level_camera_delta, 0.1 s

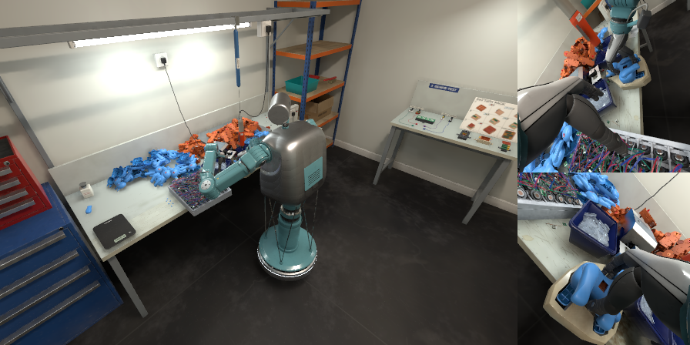R -127 1048 1544, 1 100 -3, -85 2 53, 55, tips 15 11 124, 21 80 125, 4 83 125. L -258 942 1375, 0 100 0, -12 0 -99, 96, tips 15 13 123, 21 -106 124, 4 -106 125. Base. Camera 1110, 0 59 81, 100 1 0

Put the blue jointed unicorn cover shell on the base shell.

R500504500500500500485t503535492i499478496m500489498 L500500500t500500500i500500500m500500500 B500500500
